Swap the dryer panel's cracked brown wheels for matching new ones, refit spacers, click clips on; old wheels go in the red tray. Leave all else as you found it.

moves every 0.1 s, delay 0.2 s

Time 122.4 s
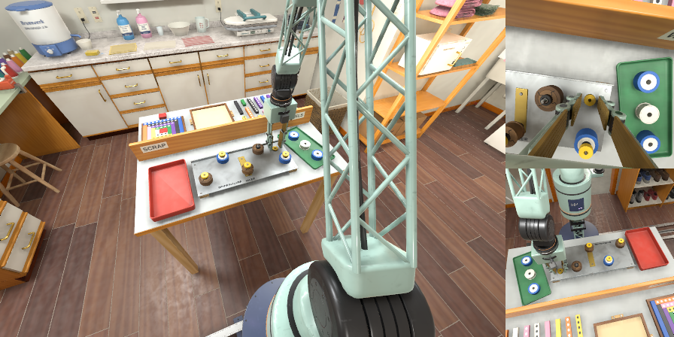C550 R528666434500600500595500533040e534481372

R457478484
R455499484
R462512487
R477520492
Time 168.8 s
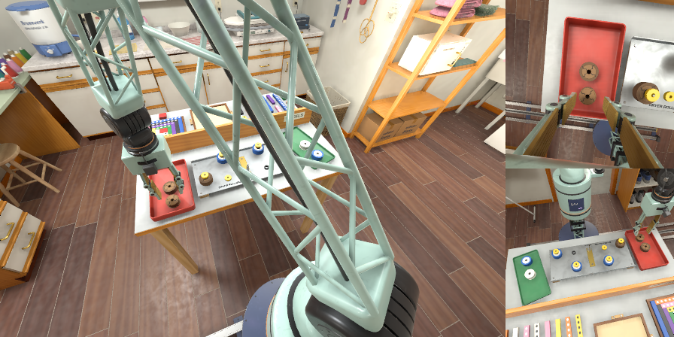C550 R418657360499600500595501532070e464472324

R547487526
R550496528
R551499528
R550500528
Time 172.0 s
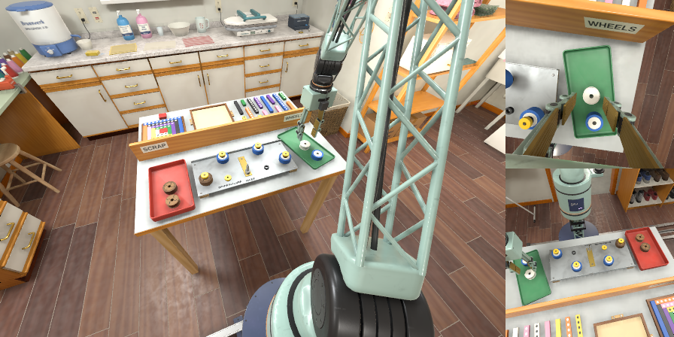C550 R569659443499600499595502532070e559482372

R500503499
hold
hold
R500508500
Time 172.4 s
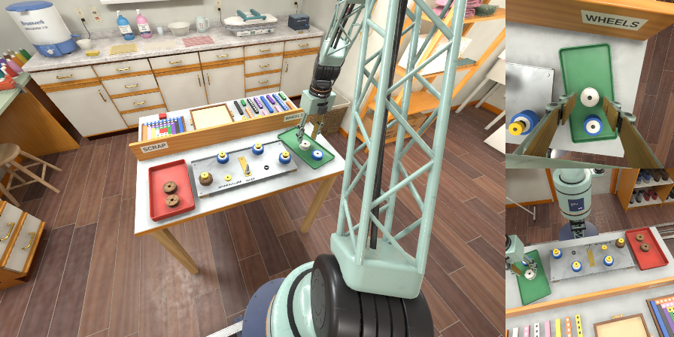C550 R570664444500600500595500532070e560484374

R500515500
R500521500
R500520500
R500518500
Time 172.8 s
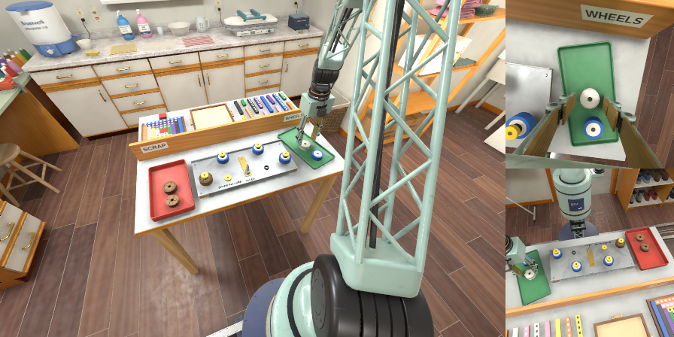C550 R570668444500600500595500532070e560486376

R500515500
R500507500
hold
R500500500
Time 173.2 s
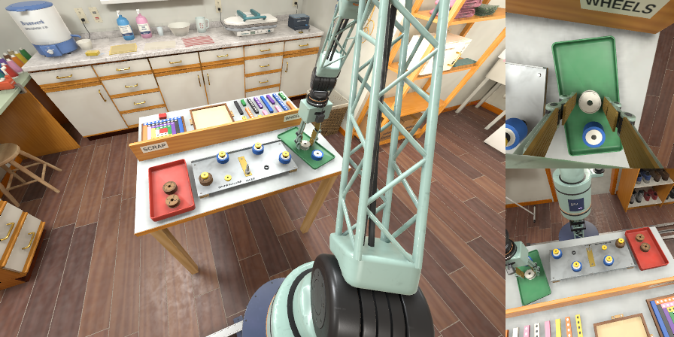C550 R570675444500600500595500532070e561491381

R500500500500500500472
hold
hold
hold
hold
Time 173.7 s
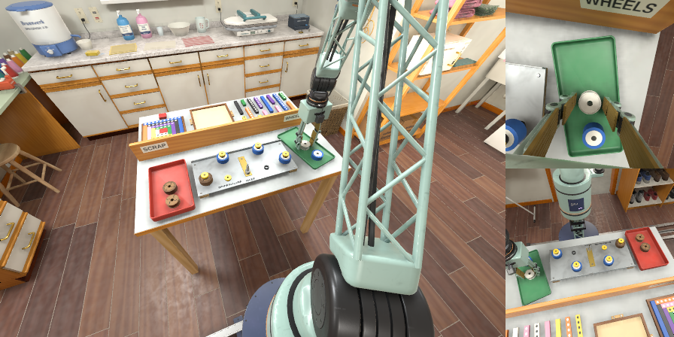C550 R570675444500600500595500532065e561491381

hold
hold
hold
R500488500
R500473500
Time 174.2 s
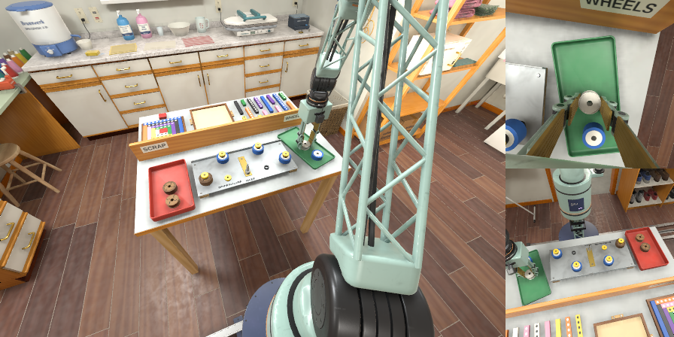C550 R570675444500600500595500532051e561491381

R497457497
R492450494
R481451488
R471458482
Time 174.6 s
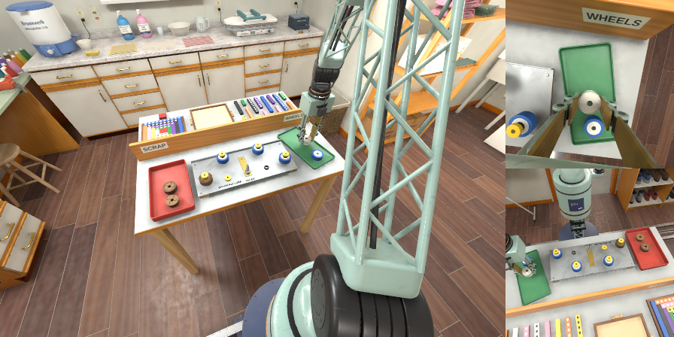C550 R569663443500600501595500532051e559485375

R461473475
R455484470
R452494469
R452499468
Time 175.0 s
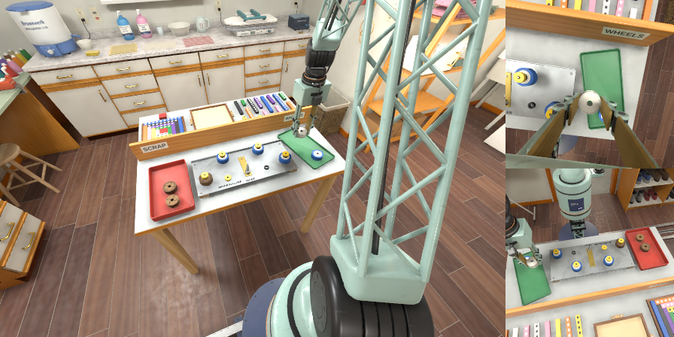C550 R558648437501600501595499532051e551472361

R451501468
R451501467
R451500468
R451501468
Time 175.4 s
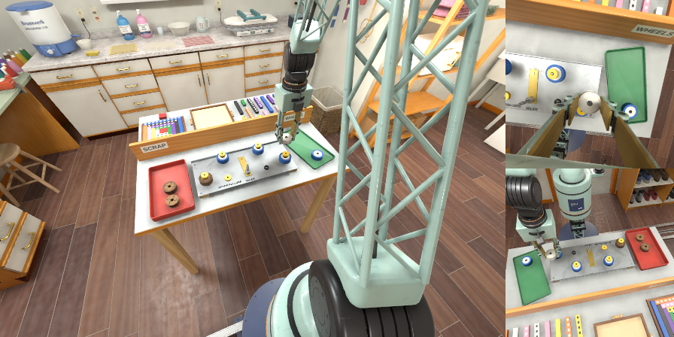C550 R538646424502600501595498532051e540466354

R451501468
R451501468
R453502468
R455505470
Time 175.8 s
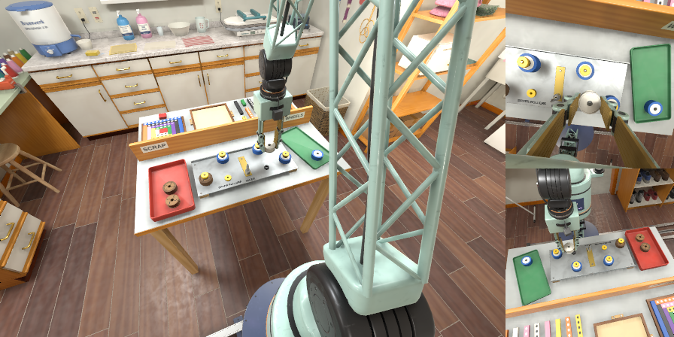C550 R518646411502600501595498532051e528462347

R461508474
R469510479
R480512487
R489512493
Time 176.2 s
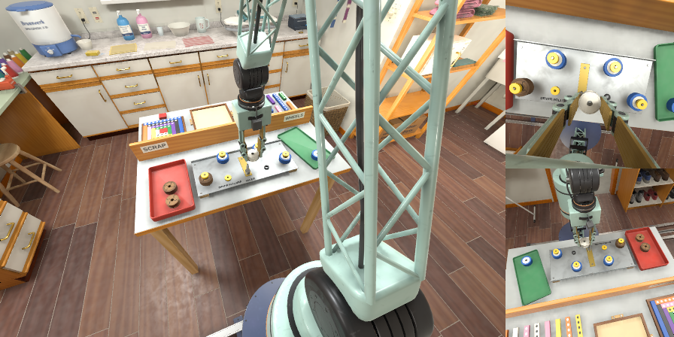C550 R498648398502600501595498532051e517461342

R496509497
hold
hold
hold
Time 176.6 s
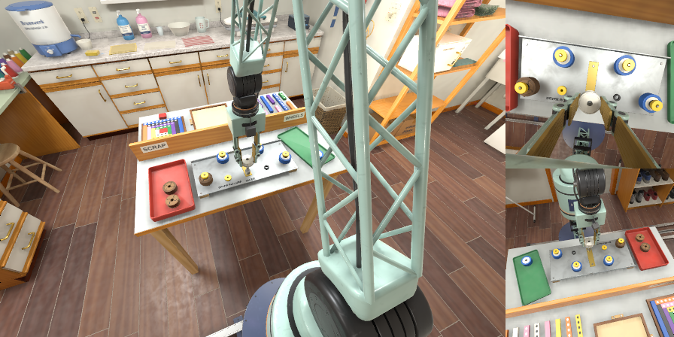C550 R494652395501600500595500532051e512463343

R499507501
R499514501
R500516501
R501511499
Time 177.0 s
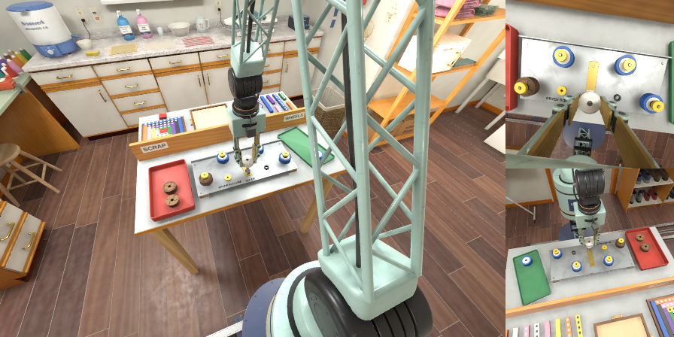C549 R493654395500600500595500532051e512463345

R500505499
hold
hold
R500500500
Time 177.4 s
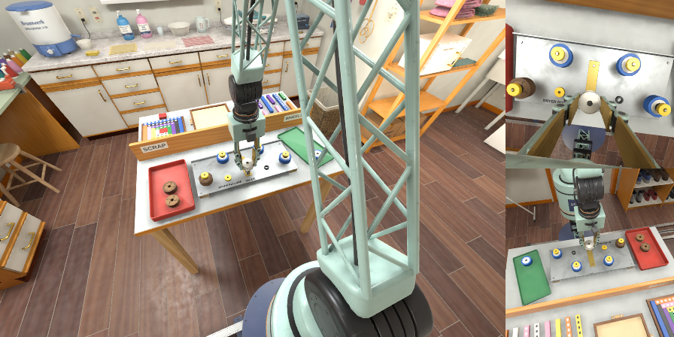C550 R494658395500600500595500532051e511466348

R500502500
R500510500
R500519500
R500520500
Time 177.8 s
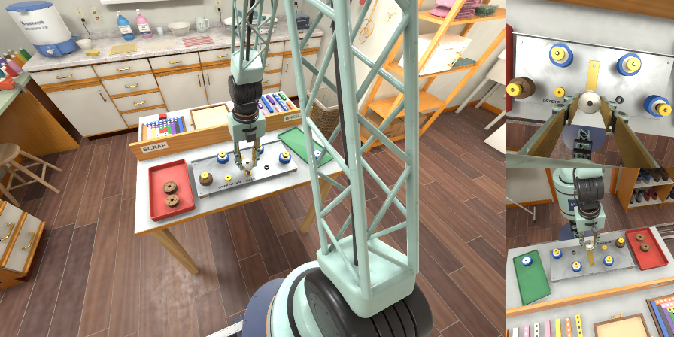C550 R493659395500600500595500532051e511466349

R500513500500500500515
R500505500
hold
hold
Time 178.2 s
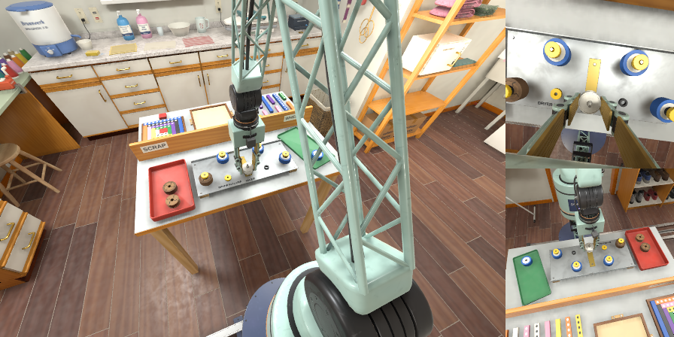C549 R493665395500600500595500532056e509471354

hold
hold
hold
R500493500
R500485500
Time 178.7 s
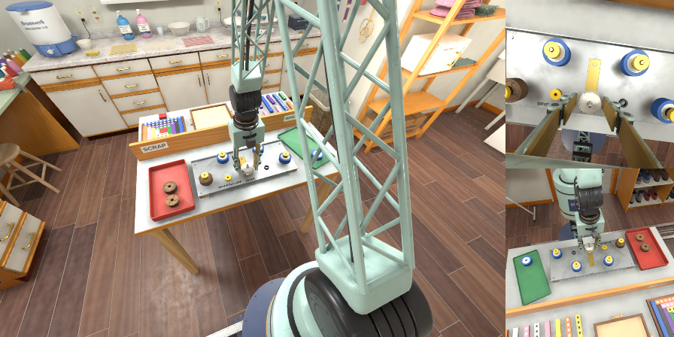C550 R493666395500600500595500532066e509471355

R500475500
R503470501500500500474
R519472506
R536480512
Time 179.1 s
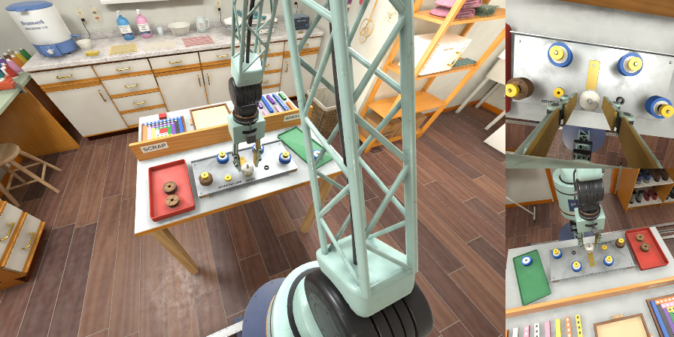C550 R494658395500600500595500532066e510467350

R546496517
R545508517
R535521513
R522527508
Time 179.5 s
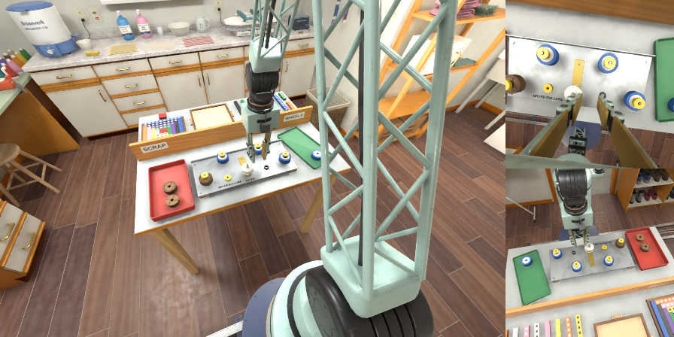C549 R508652400499600500595501532040e520463346

R510525503
R504518501
R501509500
hold
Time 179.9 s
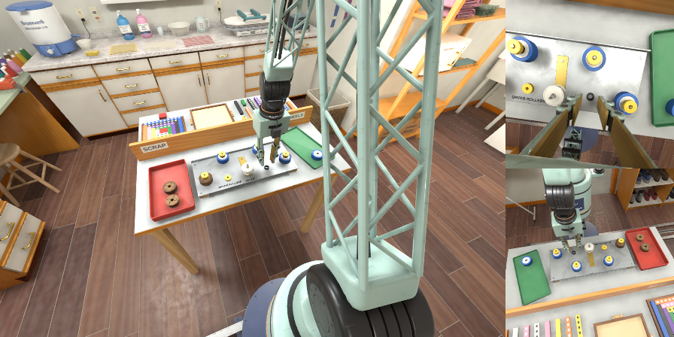C550 R516662402499600499595501532040e526468355

hold
hold
R500510500
R500520500
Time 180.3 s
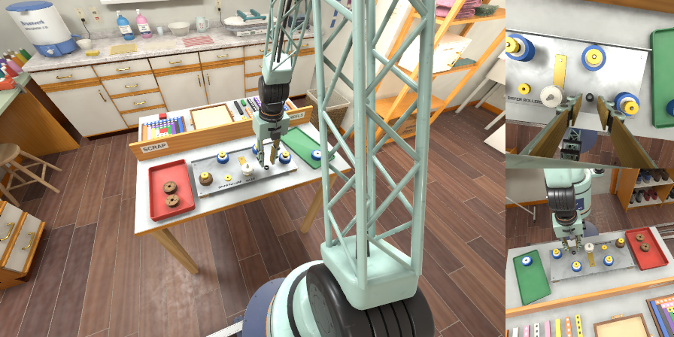C550 R516663403500600500595500532040e525470357

R500522500
R500514500
R500506499
hold
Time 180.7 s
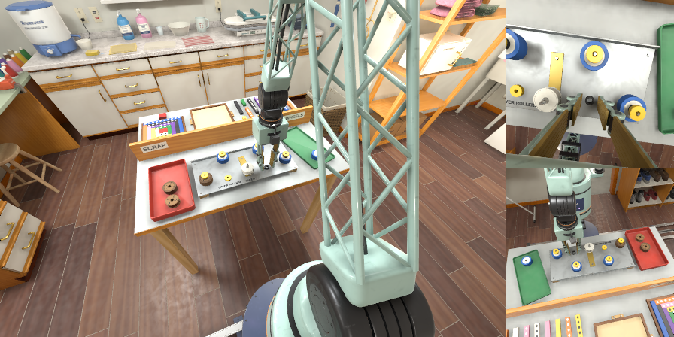C550 R516670402500600499595500532040e524474362

R500500500
R500501500500500500472
hold
hold
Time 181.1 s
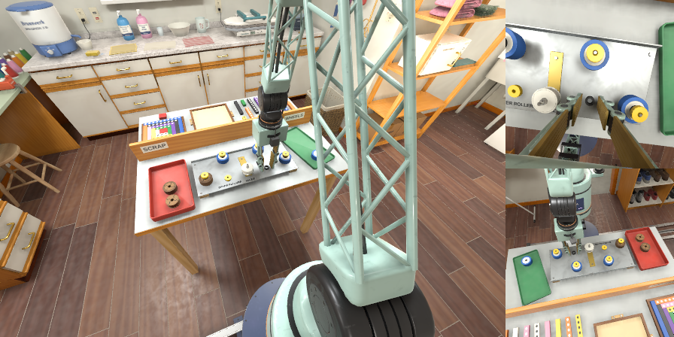C549 R516671403500600500595500532040e523475364

hold
hold
hold
hold
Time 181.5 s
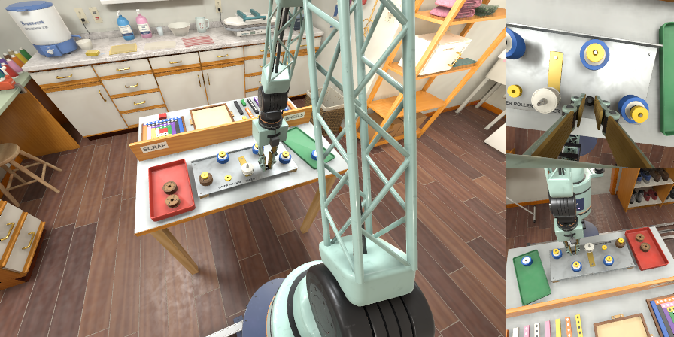C550 R516671402500600500595500532023e523475364

hold
R500488500
R498474500
R493458497
R486453495
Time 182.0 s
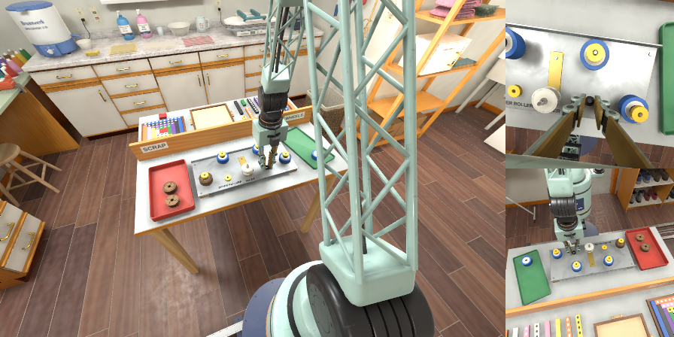C550 R516670402500600500595500532022e524474362

R472460489
R460474486
R457491486
R463501487
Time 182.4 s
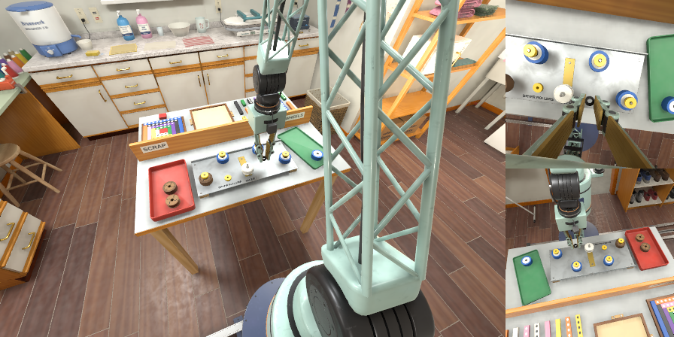C549 R512654401500600501595500532022e523463347

R475509491
R485511495
R494507498
hold
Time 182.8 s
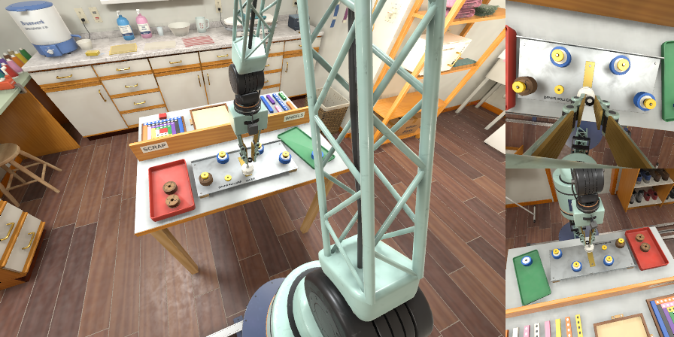C550 R495651395502600500595498532022e513462343

hold
hold
R499508500
R499515500
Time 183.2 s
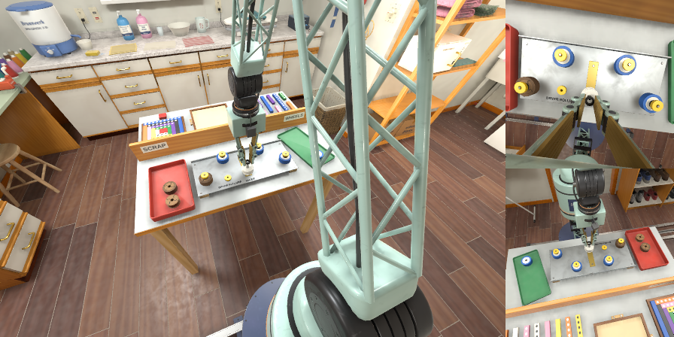C550 R494653395500600500595500532022e513463344

R500516501
R501511500
R500505500
hold
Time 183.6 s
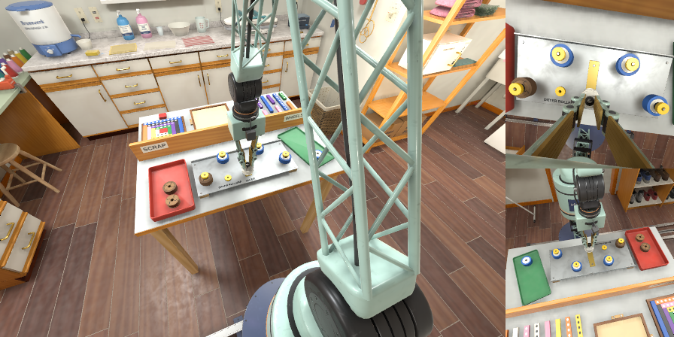C550 R494657395500600499595500532022e511466348

hold
hold
R500503499
R500506499500500500513
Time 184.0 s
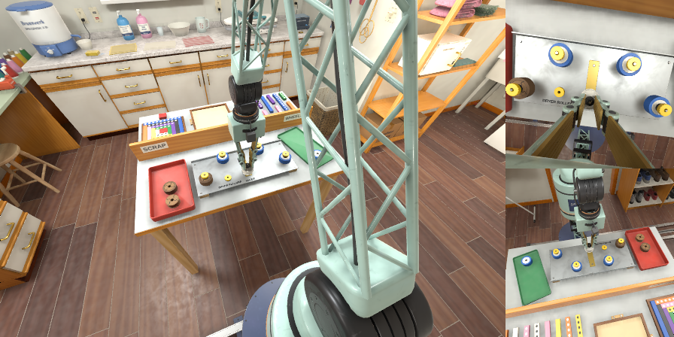C550 R494659395500600500595500532022e511467349

R500505500
hold
hold
hold
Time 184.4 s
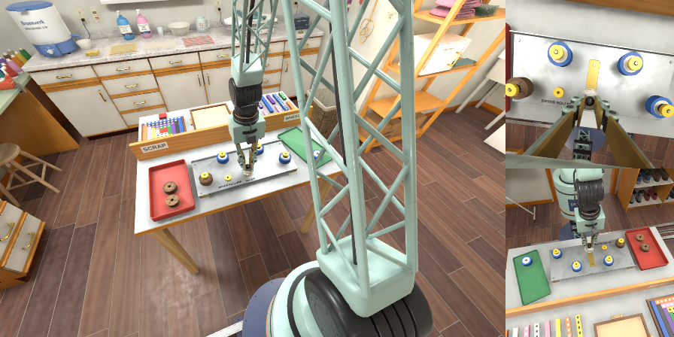C550 R494660395500600500595500532023e510467350

hold
R500490500
R497480499500500500511
R482476493
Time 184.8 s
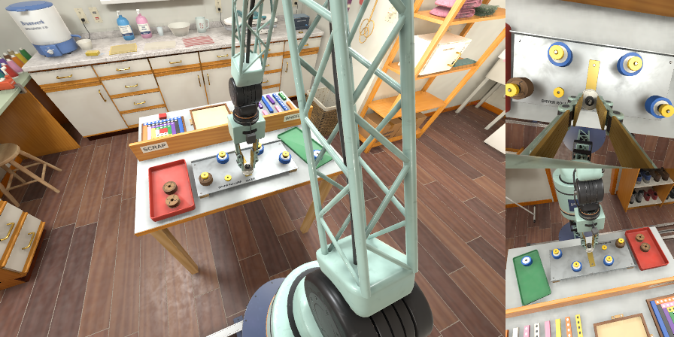C550 R494660395500600500595500532036e510467350

R465482488
R454495485
R454507485
R465520489
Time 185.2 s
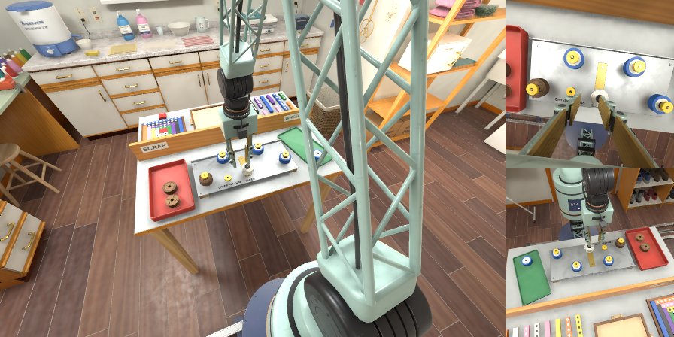C550 R484651391500600500595500532047e508463342

R478527493
R491525497
R496519498
R500508499
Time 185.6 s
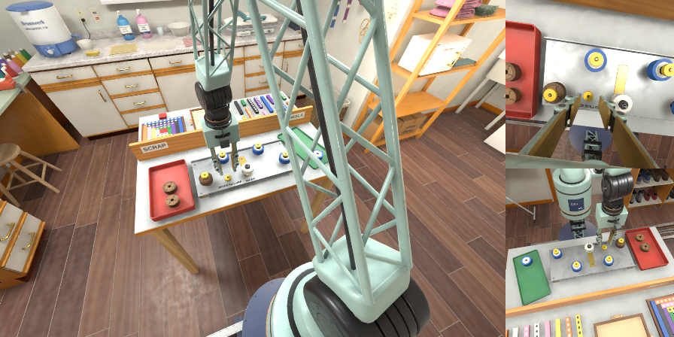C549 R472658388502600500595498532047e496467343

R500503500
hold
hold
R500510500
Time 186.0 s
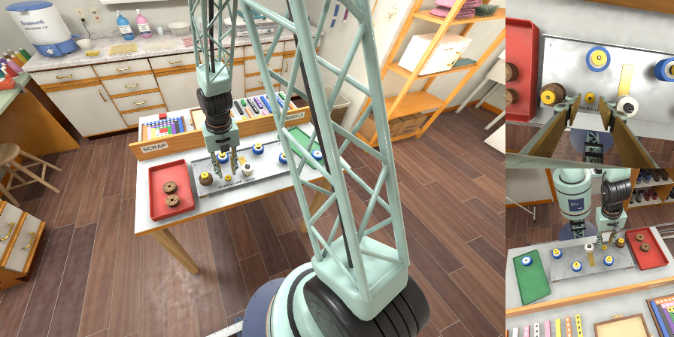C550 R471663387500600500595500532047e494470346

R501519499
R501522500
R500515500
R500507500
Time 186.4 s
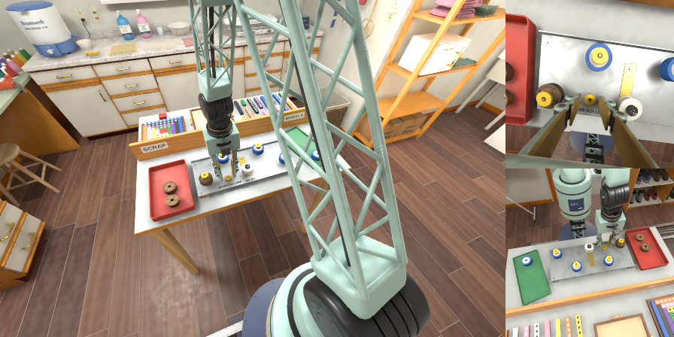C550 R471668387500600500595500532047e493473349

hold
R500501500500500500490
R500501500500500500472
hold
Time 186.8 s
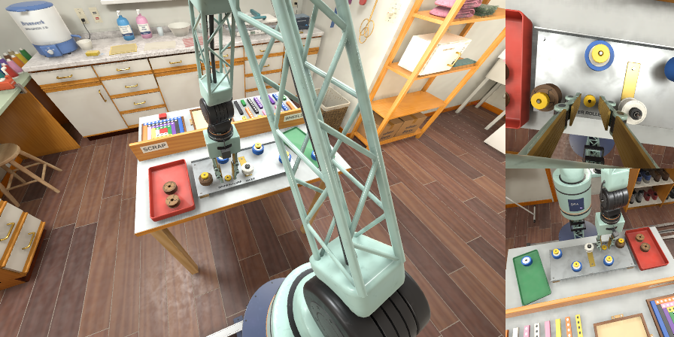C550 R471671387500600500595500532047e491475352

hold
hold
hold
hold
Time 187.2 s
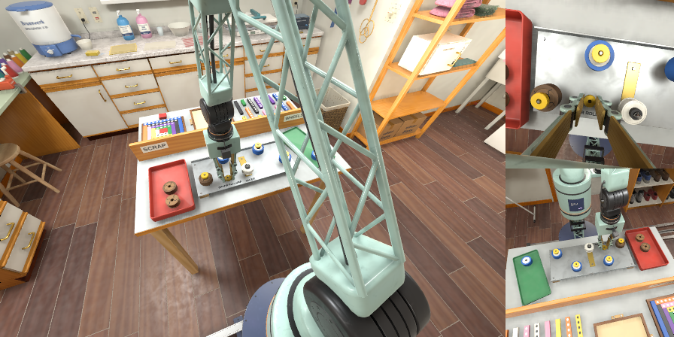C550 R471671387500600500595500532029e491475352

hold
R500488500
R502475501
R507459502
R514453505
R528459509
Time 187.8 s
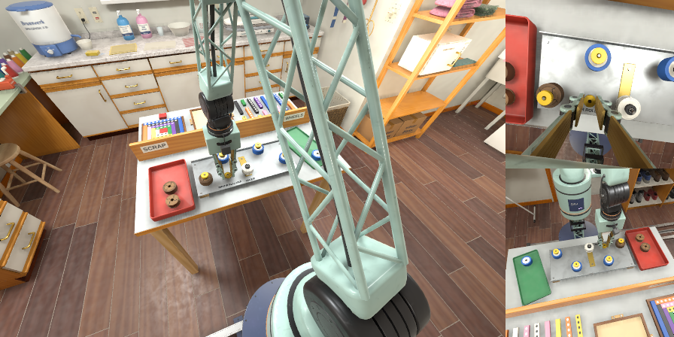C550 R471666387500600500595500532029e493472349

R540472514
R542491516
R537501513
R526509509
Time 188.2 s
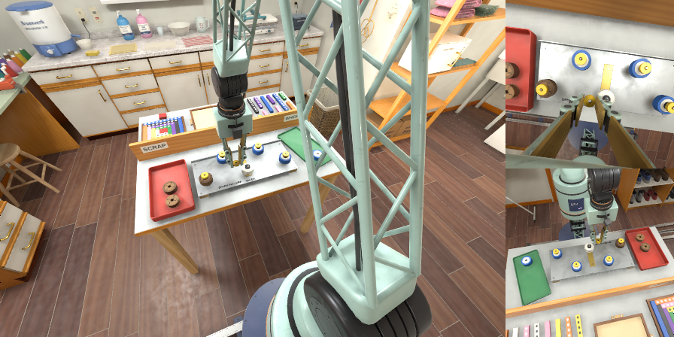C550 R484649391499600500595501533029e507462339

R515511505
R506508502
hold
hold
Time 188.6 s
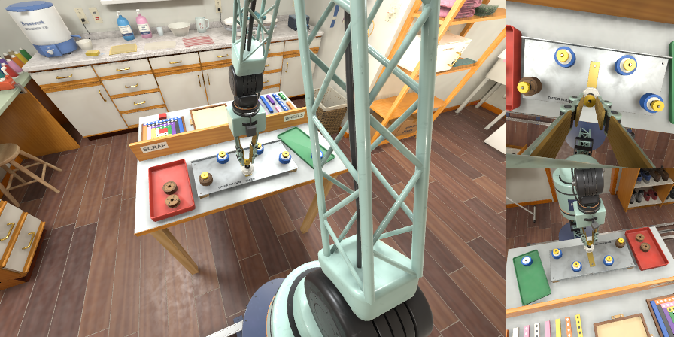C550 R493652395499600500595501532029e513463343

hold
R500506500
R500512500
R500516500
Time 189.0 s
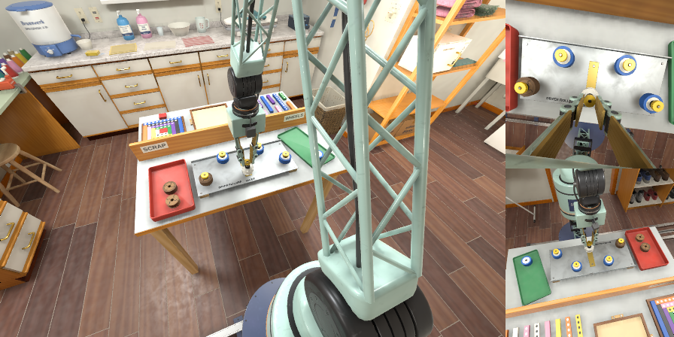C550 R493653395500600500595500532029e512463344

R501515500
R500513500
R500514500
R500515500
